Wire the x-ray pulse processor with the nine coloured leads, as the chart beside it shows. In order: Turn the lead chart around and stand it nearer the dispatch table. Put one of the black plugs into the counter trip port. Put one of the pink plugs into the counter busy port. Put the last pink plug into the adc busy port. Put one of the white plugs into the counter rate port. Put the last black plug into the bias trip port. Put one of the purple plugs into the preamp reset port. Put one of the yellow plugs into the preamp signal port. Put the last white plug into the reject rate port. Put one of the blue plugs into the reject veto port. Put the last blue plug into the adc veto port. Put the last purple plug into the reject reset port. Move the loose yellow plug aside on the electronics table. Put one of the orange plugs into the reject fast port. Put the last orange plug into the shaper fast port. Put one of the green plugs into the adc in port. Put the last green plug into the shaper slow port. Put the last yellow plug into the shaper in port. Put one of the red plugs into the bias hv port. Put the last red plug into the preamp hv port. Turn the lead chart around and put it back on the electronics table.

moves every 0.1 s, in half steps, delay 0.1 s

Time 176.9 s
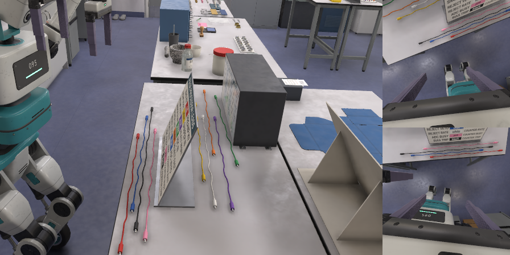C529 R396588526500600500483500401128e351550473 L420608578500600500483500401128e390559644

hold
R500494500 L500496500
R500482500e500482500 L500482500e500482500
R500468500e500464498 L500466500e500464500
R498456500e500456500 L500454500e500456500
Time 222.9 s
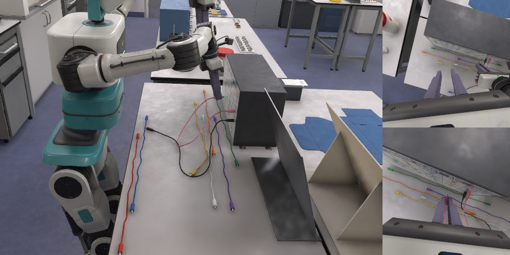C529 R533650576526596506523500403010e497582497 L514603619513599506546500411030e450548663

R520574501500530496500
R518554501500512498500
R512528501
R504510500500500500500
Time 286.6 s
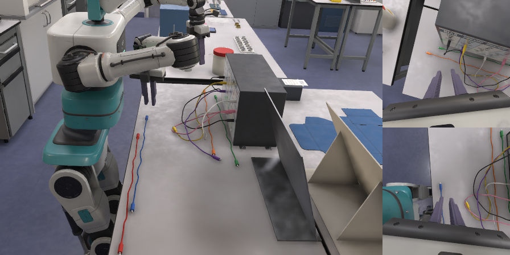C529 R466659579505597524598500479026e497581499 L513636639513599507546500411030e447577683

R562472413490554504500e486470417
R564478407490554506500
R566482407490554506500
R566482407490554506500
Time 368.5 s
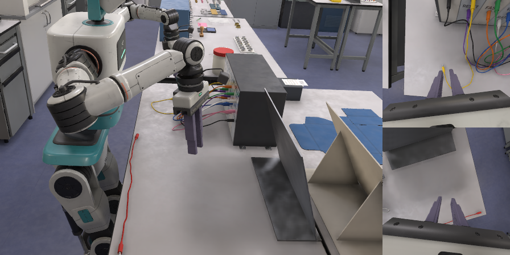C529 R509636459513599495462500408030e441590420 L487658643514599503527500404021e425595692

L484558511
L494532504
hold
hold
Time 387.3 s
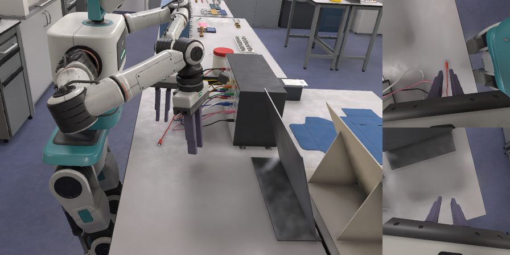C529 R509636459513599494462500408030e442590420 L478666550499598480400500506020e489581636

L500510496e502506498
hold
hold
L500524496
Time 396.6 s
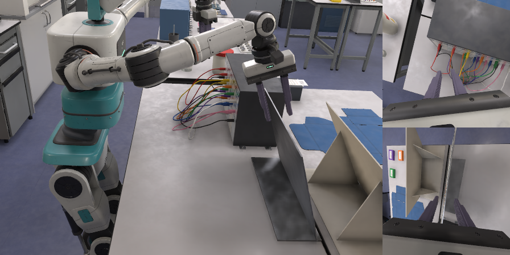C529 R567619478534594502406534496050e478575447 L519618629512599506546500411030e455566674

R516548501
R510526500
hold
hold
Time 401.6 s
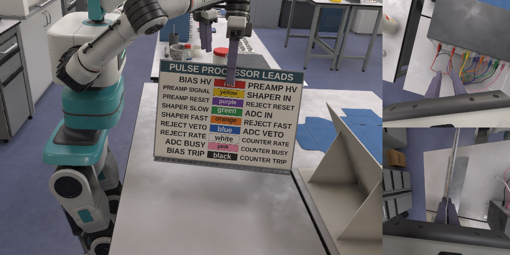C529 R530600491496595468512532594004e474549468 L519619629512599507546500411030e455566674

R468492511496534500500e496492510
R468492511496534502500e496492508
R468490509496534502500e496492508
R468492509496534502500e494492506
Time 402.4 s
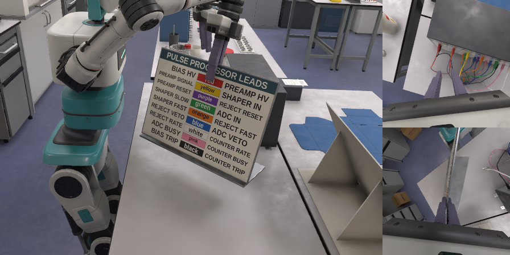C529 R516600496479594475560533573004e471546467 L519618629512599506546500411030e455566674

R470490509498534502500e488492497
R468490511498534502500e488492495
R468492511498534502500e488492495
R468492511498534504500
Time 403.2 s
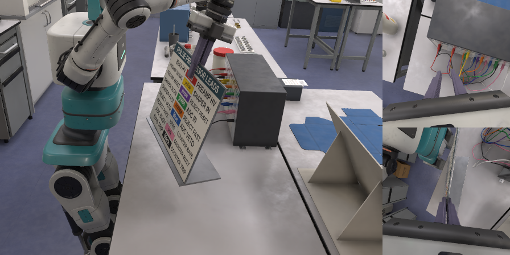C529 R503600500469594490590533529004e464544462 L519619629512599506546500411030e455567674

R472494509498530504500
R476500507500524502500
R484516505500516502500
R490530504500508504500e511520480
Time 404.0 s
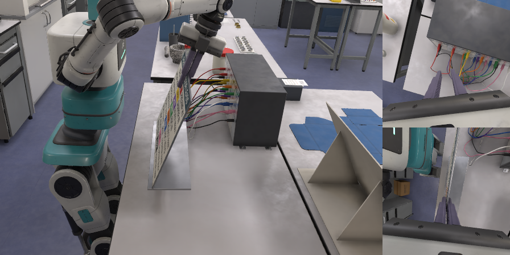C529 R496609502467594498594533506004e462548453 L519619629512599506546500411030e455567674

R498522500
R498524500
R498522500
R498522500
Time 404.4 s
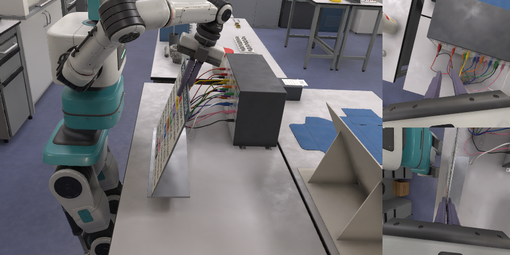C529 R496616502467595498594533506004e463550452 L519619629512599506546500411030e455567674

R500522500
R500522500
R498522502
R496522502
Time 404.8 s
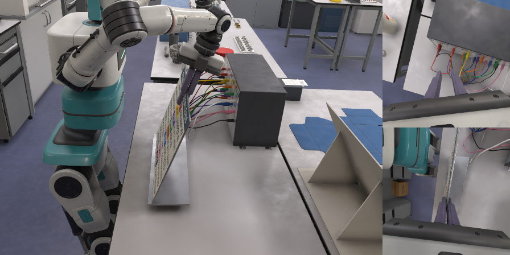C529 R496623501467594498594533506004e464552451 L519619629512599506546500411030e455567674

R498522500e516526491
R500520500
R500508500
hold
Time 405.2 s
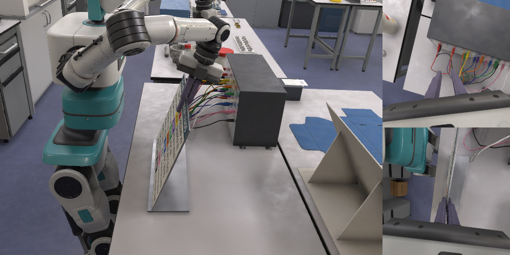C529 R497629501467594498594533506004e467556449 L519618629512599506546500411030e455567674

R496498502
hold
R494504502500500502536
hold
hold
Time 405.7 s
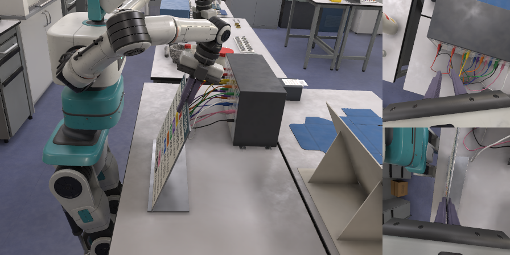C529 R497629501467594498594533506004e467556449 L519619629512599506546500411030e455567674

hold
hold
hold
R502498500
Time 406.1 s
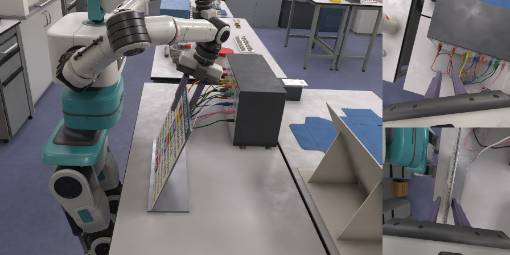C529 R496629502466594498594534506040e467557449 L519619629512599506546500411030e455567674

R508480500
R516458501
R522440501
R526430501
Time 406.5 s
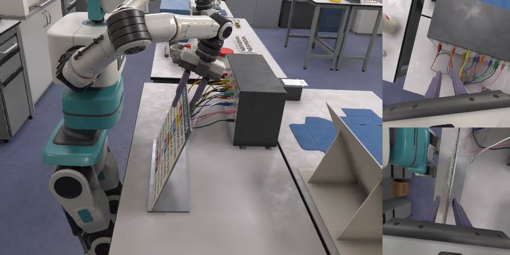C529 R498625502466594498594534506040e467555450 L519619629512599506546500411030e455567674

R526428503
R526432503
R520444501
R514460501
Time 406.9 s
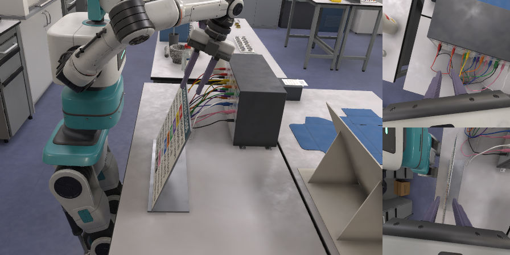C529 R503609502466594498594534506040e468551456 L519618629512599506546500411030e455567674

R508478500
hold
hold
hold
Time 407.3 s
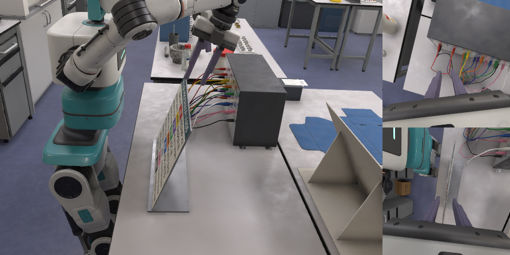C529 R505604502466594498594534506040e469550458 L519618629512599506546500411030e455567674

hold
hold
hold
hold
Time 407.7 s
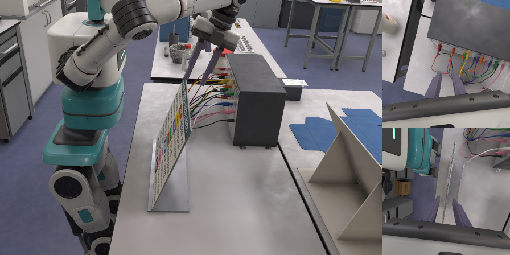C529 R505604502466594498594534506040e469550458 L519618629512599506546500411030e455567674

hold
hold
hold
hold
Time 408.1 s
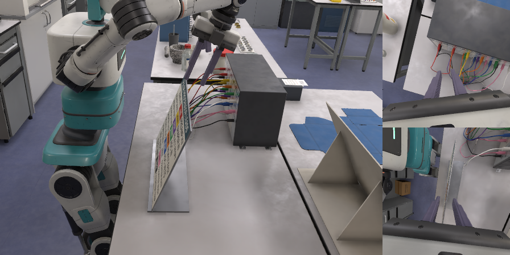C529 R505604502466594498594534506040e469550458 L519618629512599506546500411030e455567674

done
